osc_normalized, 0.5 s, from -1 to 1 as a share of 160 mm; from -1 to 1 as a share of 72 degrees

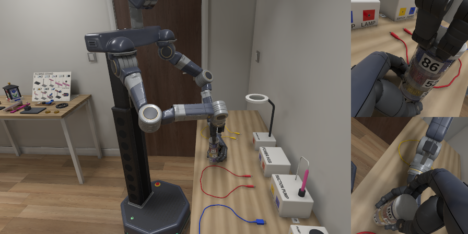R 462 -56 139, 0 -1 -100, -31 95 -1, 43, tips 15 16 125, 24 74 125, 6 75 126, -10 43 56, -22 42 51. L 465 -54 21, -22 -78 -58, -96 27 0, 43, tips 15 -17 124, 24 -74 125, 7 -75 125, -10 -43 56, -22 -42 51. Base. Camera 731 -1014 729, -41 81 -42, 90 43 -5

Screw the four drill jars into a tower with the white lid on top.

[0.012, -0.001, -0.008, -0.002, -0.003, -0.776, 0.40, 0.000, 0.000, 0.000, 0.000, 0.000, 0.000, 0.000, 0.000, 0.000, 0.000, 0.000, 0.000, 0.000, 0.000, 0.000, -0.003, -0.001, -0.002, -0.003, -0.004, 0.118, 0.41, 0.000, 0.000, 0.000, 0.000, 0.000, 0.000, 0.000, 0.000, 0.000, 0.000, 0.000, 0.000, 0.000, 0.000, 0.000, 0.000, 0.000, 0.000]
